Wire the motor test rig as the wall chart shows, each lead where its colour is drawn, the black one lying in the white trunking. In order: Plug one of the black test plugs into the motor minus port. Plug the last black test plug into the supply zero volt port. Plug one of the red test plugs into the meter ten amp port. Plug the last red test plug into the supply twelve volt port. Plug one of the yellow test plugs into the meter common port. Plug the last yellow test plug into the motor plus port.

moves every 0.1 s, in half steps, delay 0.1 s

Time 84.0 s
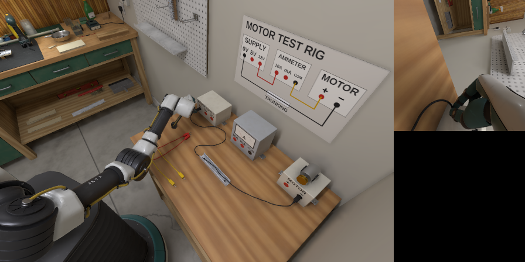C550 R493679441553575540440500580000t519539625i518554626m506544568r490541560l479540554e442646338

hold
R510498503
R504498500
R498500496
R494500494
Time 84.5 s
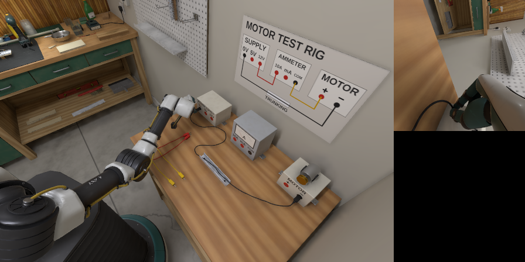C550 R493679440553575540440500580000t518539625i516553626m506544569r490541561l478540555e441647338

Rt498505498i501496498m500500501r500499501l501500501
Rt498496499i500505499m500500504r500499503l501499503
Rt498490500i499512500m500500505r500498504l501499504
Rt498490500i498515500r500499503l500499503
Rt499492500i499510499r500500502
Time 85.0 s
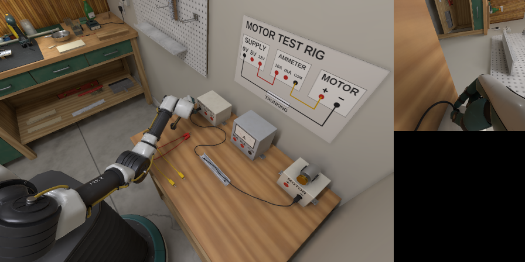C550 R492680440554574540440500580000t516535624i516557626m506544572r490540564l479539558e440649337

Rt500497500i500503499
R496496498
R496494498t500497500i499502500
R498482500i499502500
R500468500
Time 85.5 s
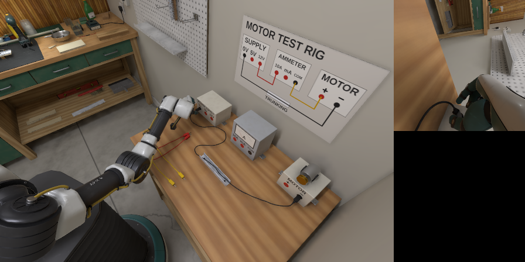C550 R492680440554574540440501580013t515527624i515567625m506544574r490540566l478539559e440649337

R500458502
R500462500
R498474500
hold
hold
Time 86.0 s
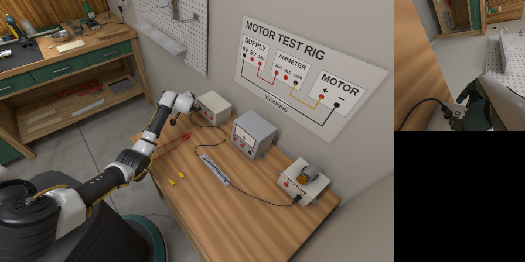C550 R493673440554574540440500580016t515525624i515568625m506544574r490540566l478539559e440647338

hold
R486496473498498500500
R474498443498494500500
R463502412496492500500
R462504398496490498500
R463508388494490498500
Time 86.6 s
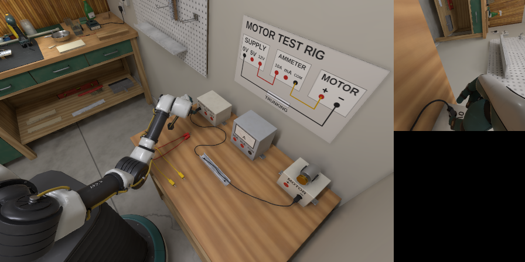C550 R489673432552575541438501578016t515525624i515568625m506544574r490540566l478539559e438655332

R471514386494492500500
R477518387494492500500
R481520389496494500500
R482518403496494500500
R485514425496496500500
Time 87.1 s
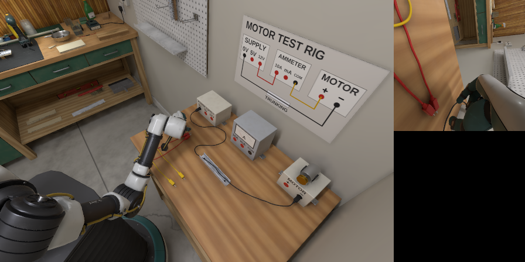C550 R482677406550576542432504574016t515525624i515568625m506544574r490540566l478539559e434670312

R491506456
R495502482498498500500
hold
hold
hold
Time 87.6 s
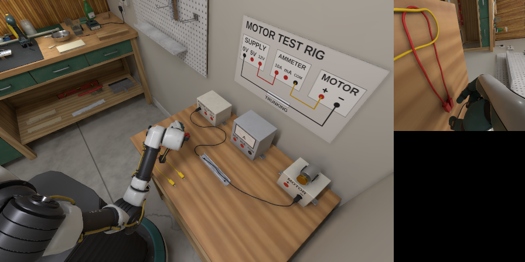C550 R481679396549577541431506572016t515525624i515568625m506544574r490540566l478539559e435674303

hold
R500510498
R500524500
R500532498
R498528498
R498524498
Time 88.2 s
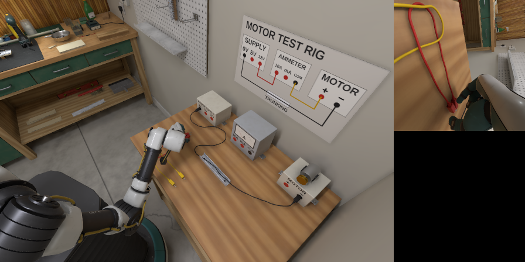C550 R481683396549577541431506572016t515525624i515568625m506544574r490540566l478539559e434675302

R500520498
R504510494
R509504485
R513498481
R515496479
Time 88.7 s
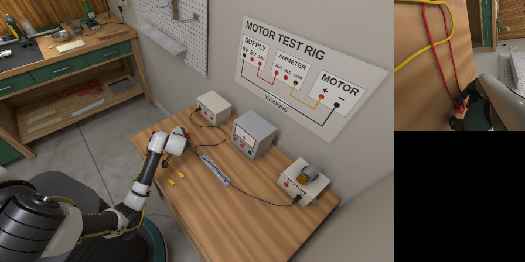C550 R482688395549577541431506572016t515525624i515568625m506544574r490540566l478539559e435676299

R515496479
R513492481
R505476492
R500456504500502500500
R499450524500504500500
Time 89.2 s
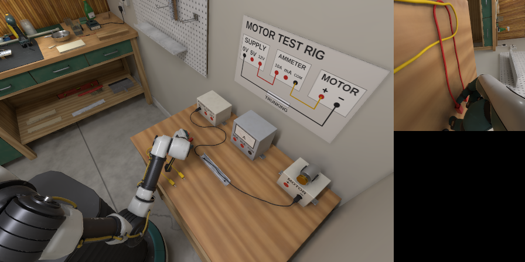C550 R486687390549577541431506572016t515525624i515568625m506544574r490540566l478539559e440676295

R500458534500506500500
R500474528500506500500
R499486514
hold
R498496498
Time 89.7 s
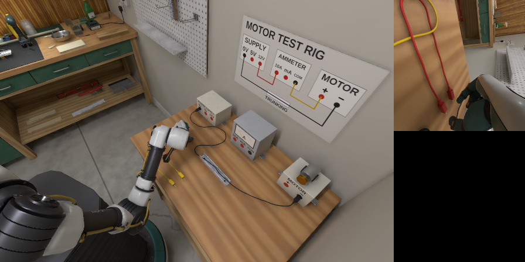C550 R486679396550577540433505574016t515525624i515568625m506544574r490540566l478539559e439673303

hold
R498502500500504500500
R498514502500514500500
R498524502500520500500
R496526502500520498500
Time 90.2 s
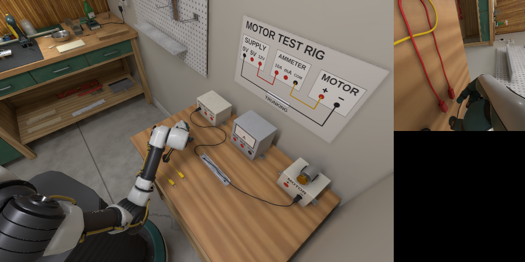C550 R486680396552577538436505576016t515525624i515568625m506544574r490540566l478539559e438673303

R498526502500514498500
R498528500500508498500
R498522498
hold
R498500500
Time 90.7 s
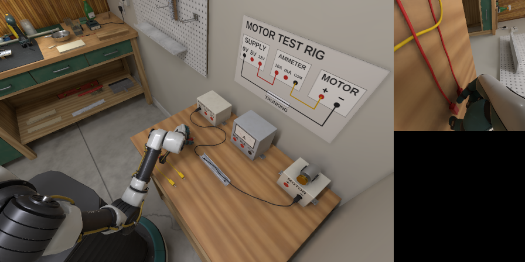C550 R486688396556577532444506583016t515525624i515568625m506544574r490540566l478539559e432675303

hold
Rt500505500i500496500
hold
Rt500505500
Rt500504500i500496500
Rt500504500i500496500
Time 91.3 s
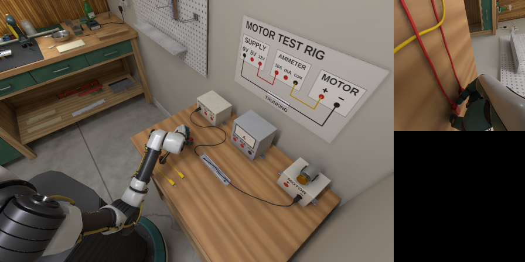C550 R486688396556576532444506583010t515529624i515565625m506544574r490540566l478539559e432675303

Rt500504500i500496500
Rt500504500i500496500
Rt500504500i500496500
Rt500501500i500499500
Rt501505498i501495498
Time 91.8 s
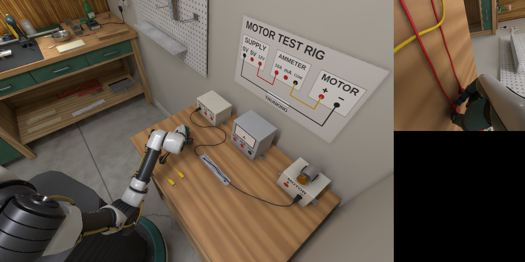C550 R486688396556576532444506583003t515534625i515560626m506544574r490540566l478539559e432675303

Rt501510496i502490496m500500497r500500497l501501498
Rt501514495i502486495
Rt501509497i501491497m500500497r500500497l501500497
Rt501504499i501495499m500500497r500500497l500500498
R498486498m500500497l500500498
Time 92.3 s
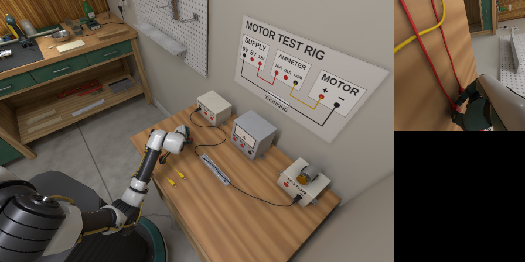C550 R487688396556576532444506583001t515536624i516559625m506544571r490540563l479540557e432675303

R498466498m500500497r500500497l500500498
R498448500t500505499m500500497l500501498
R498444500
R496456500m500500498r500501499l500501498
hold
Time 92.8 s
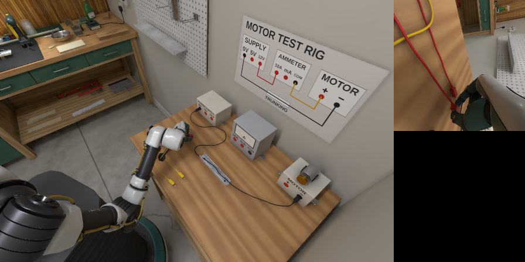C550 R487681396556576532444506583002t515535624i516559625m507544567r490540559l478540554e433674305

hold
R498496498r499501499
hold
R502494498
R525492490502500500500
R555486483502498500500
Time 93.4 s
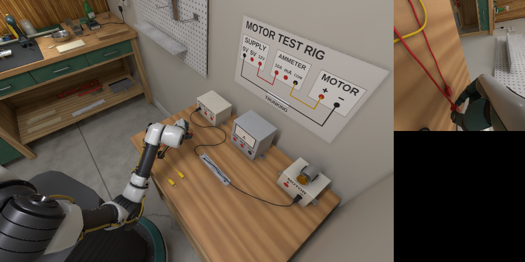C550 R487678396556576532444506583002t515535624i516559625m507544566r490541558l478541553e434673306

R586484473504498500500
R604484468504496500500
R612486463506496502500
R612486463506496502500
R604486466506496500500
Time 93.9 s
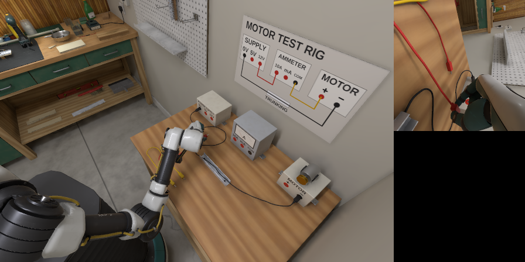C550 R506676390555576535442504582002t515535624i516559625m507544566r490541558l478541553e456669295

R596484470504496500500
R583486475504496500500
R567488482
R539492488
hold
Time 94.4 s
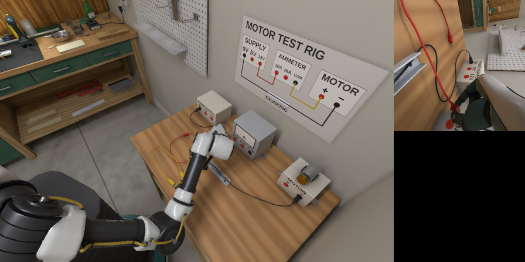C550 R528673384553575540440500580002t515535624i516559625m507544566r490541558l478541553e473658287

hold
hold
hold
R500504500500500502500
R500514502498500504500
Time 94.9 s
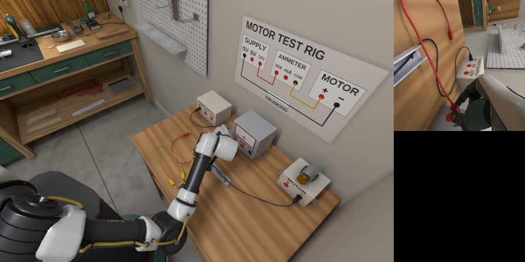C550 R530673383553575540440500580002t515535624i516559625m507544566r490541558l478541553e474657286

R502520502496502504500
R502520504494502504500
R504516504496502504500
R504512504496500504500
R506506504
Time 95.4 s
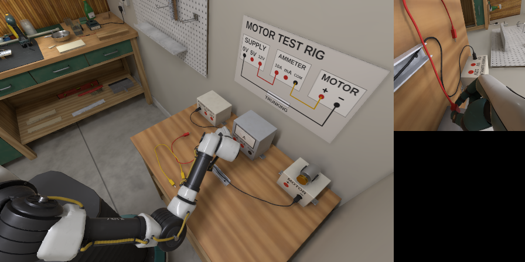C550 R531678384551578537441500581002t515535624i516559625m507544566r490541558l478541553e473657289

R506500506t501505498i500495498r500501500
R508498507
R509496509
R511496509
R508496507
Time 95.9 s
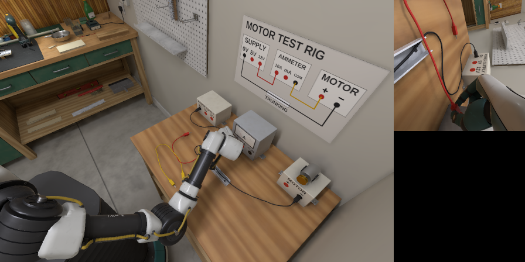C550 R534679386550579536441501580002t516535624i516559625m507544566r490542558l478541553e474656293

hold
R502496502m500500499
Rt500507498i501493498r500500499
Rt500508498i501491498m500500498r500501498l500501499
R500496500t500510497i502490497
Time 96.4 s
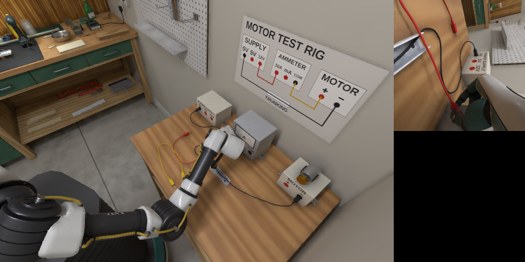C550 R535679387550579536441501580001t516535624i516559625m507544565r490542558l478541552e474655295

R502496502502500498500t501517494i503482493r500500499
R508496503504498494500t502528488i505473487
R514496507505496492500t502529487i505472486
R518496507505494492500t502529487r500501499
R519494509505494490500i505471485m500501499
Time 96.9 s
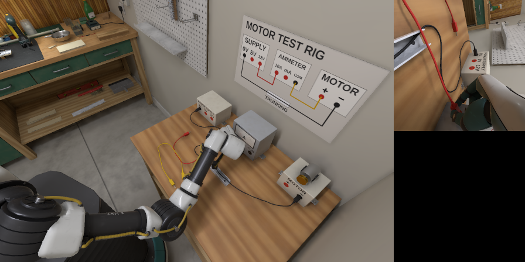C550 R536679387551577538440501580000t517536624i516558625m507544564r490542557l478542551e474655295

R521494511505492490500
R521496511505494490500t500528487
hold
R510494503
R502494498
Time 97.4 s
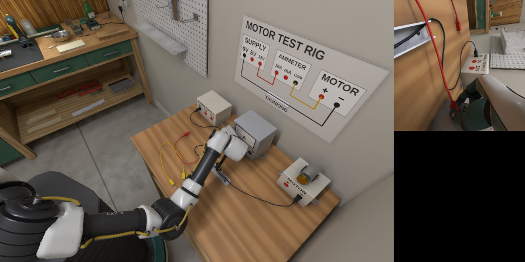C550 R538679388553573543435501576000t520537623i517558625m507545563r490543556l478542551e475654295

R498494494t500515494i502484494
Rt501500500i500499500
Rt501498500i500502500
Rt501496500i500503500
Rt500496500i500503499
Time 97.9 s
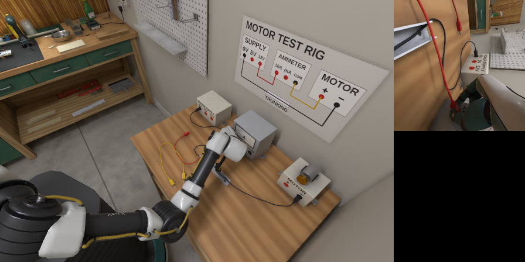C550 R538679388554572544435502576002t520536624i516561626m507545563r490543556l478542551e475655294

hold
Rt500498500
hold
R494488496t498494500i500504500m500499505r500498503l501498503
R490476495t497494501i499504501m500498507r500499503l500499503
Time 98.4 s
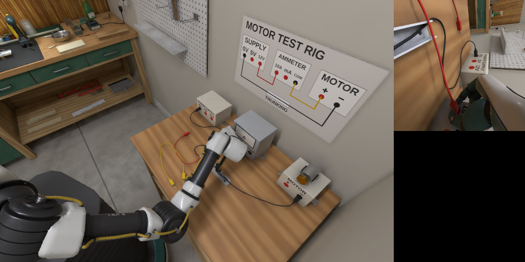C550 R538679388554572544436502577008t520532623i516564625m507545563r490543556l478542551e475655293

R485464491t496495501m500498507r500498506l500498505
R485462489m500500506r500499503l500499503
R487470491t498499500m500500504r500500502
R492482495r500500502l501500502
Rm499500502
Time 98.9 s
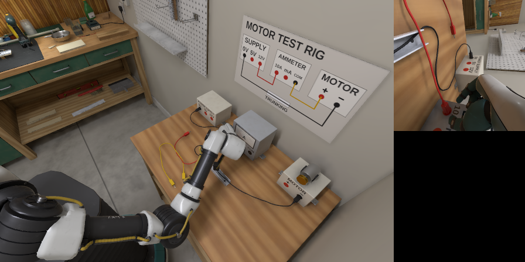C550 R536673386554572544436502577015t516526624i516568626m507543572r490541562l478539556e476654290

Rr500500502
Rr500500502l500500502
R492496500
R468498500500502500500
R436502502498502502500r500499501
R404506508498504502500
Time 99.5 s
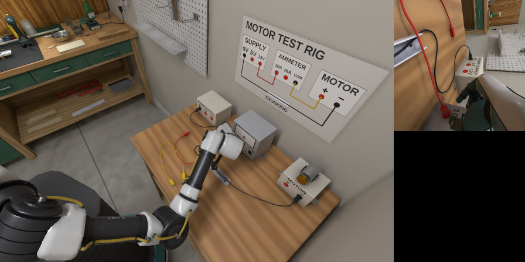C550 R532673386554572543436502577015t515526624i516568626m506543574r490541565l478539559e475655290

R391506519496506500500
R388508541496508502500
R398506560494508502500
R398504566494508502500
R391502559494508502500
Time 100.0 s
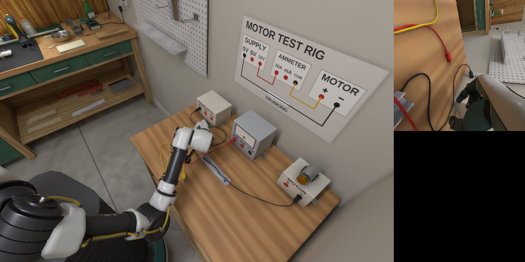C550 R511675393555574539440503580015t515526624i516568626m506543574r490540566l478539560e459666296

R387506547496508502500
R388510541496506500500
R406516532496506500500
R427514525496504500500
R457510515
